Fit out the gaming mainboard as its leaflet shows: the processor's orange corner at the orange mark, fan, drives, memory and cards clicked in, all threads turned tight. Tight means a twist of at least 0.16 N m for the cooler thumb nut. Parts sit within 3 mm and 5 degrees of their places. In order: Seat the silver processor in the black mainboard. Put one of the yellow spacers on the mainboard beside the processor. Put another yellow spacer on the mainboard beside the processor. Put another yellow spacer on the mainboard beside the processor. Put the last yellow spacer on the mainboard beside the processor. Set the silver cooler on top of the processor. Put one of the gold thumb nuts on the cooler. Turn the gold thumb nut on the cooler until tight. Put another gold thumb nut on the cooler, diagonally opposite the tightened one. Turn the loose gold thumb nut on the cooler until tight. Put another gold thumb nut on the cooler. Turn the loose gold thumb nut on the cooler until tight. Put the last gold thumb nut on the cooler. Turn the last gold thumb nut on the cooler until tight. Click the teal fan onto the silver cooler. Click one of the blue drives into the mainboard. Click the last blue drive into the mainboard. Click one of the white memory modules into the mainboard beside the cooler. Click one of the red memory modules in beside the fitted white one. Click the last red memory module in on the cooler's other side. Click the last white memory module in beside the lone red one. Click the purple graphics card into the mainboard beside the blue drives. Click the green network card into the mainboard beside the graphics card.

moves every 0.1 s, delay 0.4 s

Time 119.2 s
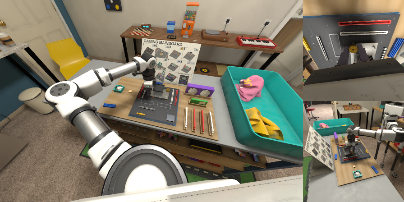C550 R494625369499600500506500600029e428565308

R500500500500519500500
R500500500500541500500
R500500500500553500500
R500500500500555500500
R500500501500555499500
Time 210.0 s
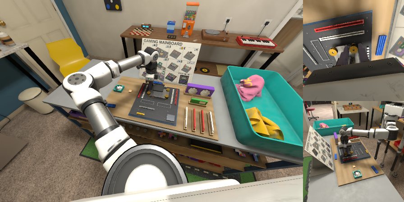C550 R498625384499600499510501600029e437562318

R500500501500541500500
R500500500500553500500
R500500500500555500500
R500500500500555500500
R500500500499555500500
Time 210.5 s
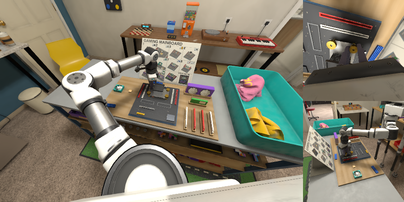C550 R498625384499600500488500599023e437561317

R500500500499556500500
R500500500499552500510
R500500500500534500506
R500500499500510500500
R500500499500481500500
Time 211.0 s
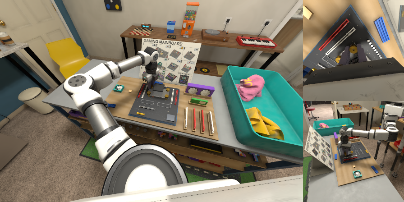C550 R498625384499600500567500574023e437564318

R500500500500459500500
R500500500500447500500
R500500500500445500500
R500500500500445500500
R500500500500445500500
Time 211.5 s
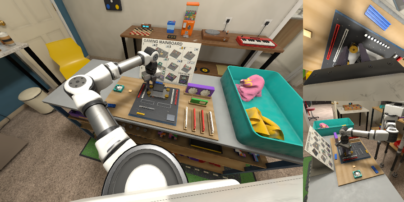C550 R498625384499600500587500550029e437565318

R500500500500445500500
R500500500500448500490e500499500
R500499500501466500500
R500500500
R500500500500498500500
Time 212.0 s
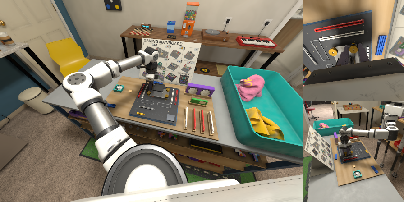C550 R498625384499600500510500600029e437562318

hold
R500500500500500500495
hold
hold
hold
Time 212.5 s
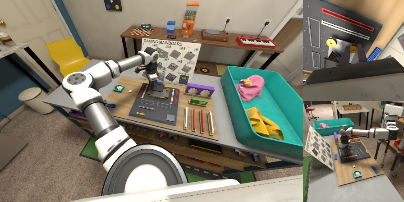C550 R498625384499600500470500595023e437562317

hold
R500500500500522500500
R500500500500543500500
R500500500500554500500
R500500500500555500500
R500500500499555500500
R500500500499555500500
R500500500499555500500
R500500500500552500510
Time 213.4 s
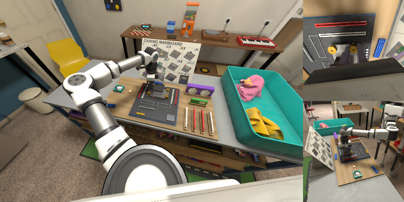C550 R498625384499600500507500600023e437563318

R500500500500534500506
R499500500500511500500
R499500500500481500500
R499500500500459500500
R500500500500447500500
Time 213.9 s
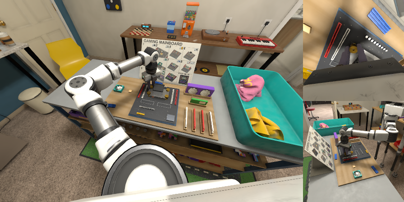C550 R498625384499600500590500544023e437566318

R501500500500445500500
R501500500500445500500
R500500500500445500500
R500500500500445500500
R500500500500448500490
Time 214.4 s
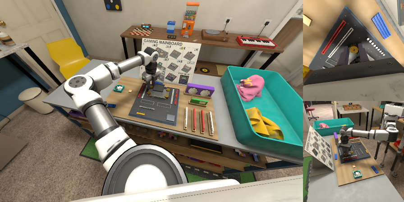C550 R498625384499600500570500572029e437565318

R500500500501466500500
R500500500501489500500
R500500500500519500500
R500500500500541500500
R500499500500553500500
